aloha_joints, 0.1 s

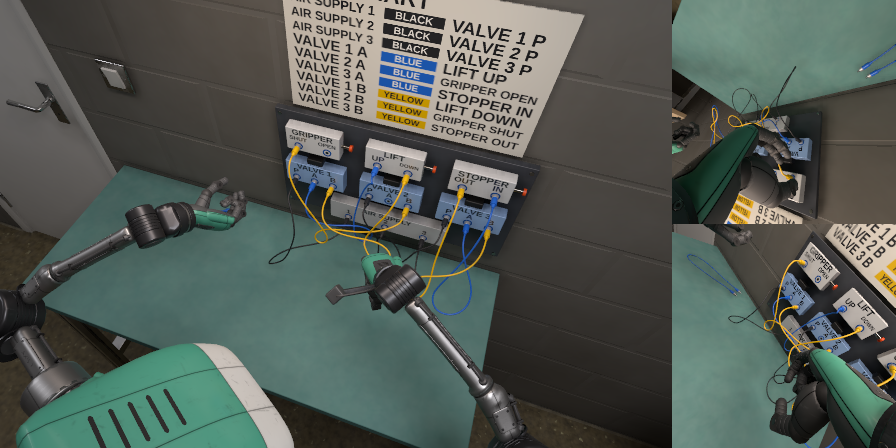R joints 109 57 -67 117 87 -83 32, 487 -139 249, -1 0 -100, 88 47 0, 13, tips 17 27 107, 18 67 108, 6 44 74, -10 41 66, -21 40 59. L joints 104 72 -64 123 76 -60 -105, 576 212 332, 100 0 0, 0 59 81, 29, tips 15 -25 125, 24 -69 125, 6 -69 125, -9 -40 66, -22 -39 59. Torso joints 180. Base. Camera 32 -233 1104, 56 21 -80, 34 -94 -1
[1.814, 1.253, -1.110, 2.142, 1.324, -1.049, -1.830, 0.30, 0.015, -0.025, 0.125, 0.024, -0.069, 0.125, 0.006, -0.069, 0.125, -0.009, -0.040, 0.066, -0.022, -0.039, 0.059, 1.904, 1.003, -1.170, 2.037, 1.522, -1.448, 0.564, 0.13, 0.017, 0.027, 0.107, 0.018, 0.067, 0.108, 0.006, 0.044, 0.074, -0.010, 0.041, 0.066, -0.021, 0.040, 0.059, 0.180, 0.000, 0.000, 0.000]

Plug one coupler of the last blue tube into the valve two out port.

[1.813, 1.253, -1.110, 2.141, 1.325, -1.048, -1.832, 0.30, 0.015, -0.025, 0.125, 0.024, -0.069, 0.125, 0.006, -0.069, 0.125, -0.009, -0.040, 0.065, -0.021, -0.039, 0.059, 1.904, 1.001, -1.171, 2.035, 1.521, -1.448, 0.564, 0.14, 0.017, 0.027, 0.106, 0.018, 0.066, 0.107, 0.006, 0.044, 0.074, -0.010, 0.041, 0.066, -0.021, 0.040, 0.059, 0.180, 0.007, 0.052, 0.000]
